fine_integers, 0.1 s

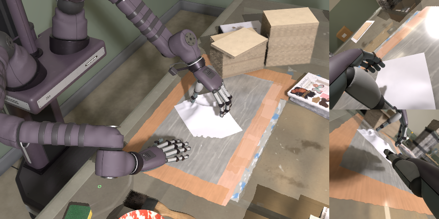R 690 -217 803, 9 24 -97, 32 91 26, 31, tips 61 118 83, 27 159 109, 4 170 117, -18 161 111, -41 133 100. L 727 82 863, 0 0 -100, -99 14 0, 111, tips 15 21 139, 21 -106 141, 4 -105 141, -12 -106 136, -28 -107 120. Camera 1140 -851 1748, -40 63 -66, 87 49 -6
68997,-21736,80327,5114,30285,3950,3136,6093,11848,8302,2732,15923,10945,413,17045,11652,-1794,16117,11138,-4092,13327,10000,72681,8185,86274,-20542,23769,37,11106,1499,2078,13875,2099,-10552,14082,369,-10504,14069,-1247,-10646,13597,-2757,-10684,12037

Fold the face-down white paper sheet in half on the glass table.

69011,-21698,80308,5117,30287,3956,3127,6099,11849,8307,2794,15857,10998,422,17060,11635,-1753,16158,11118,-4158,13608,9628,74114,6978,86015,-24216,19721,4,11112,1502,2097,13895,2098,-10569,14079,372,-10522,14068,-1243,-10642,13602,-2750,-10815,11959
